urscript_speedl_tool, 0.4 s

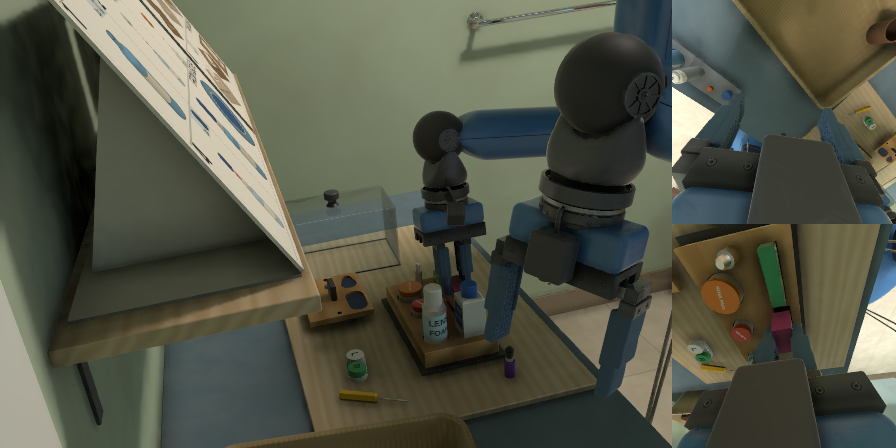R 118 530 911, 3 99 -16, 98 0 21, 21. L 140 358 487, -20 98 -6, -69 -9 72, 94. Base. Camera 1412, -5 41 91, 99 12 0

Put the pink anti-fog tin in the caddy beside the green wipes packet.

speedl(in_tool([0.003, 0.003, 0.015, 0.00, -0.02, 0.02]), a=5) # right
rq_move(254) # right
speedl(in_tool([0.000, 0.000, 0.000, 0.00, 0.00, 0.00]), a=5) # left
rq_move(0) # left
set_base([0.000, 0.000, 0.000])
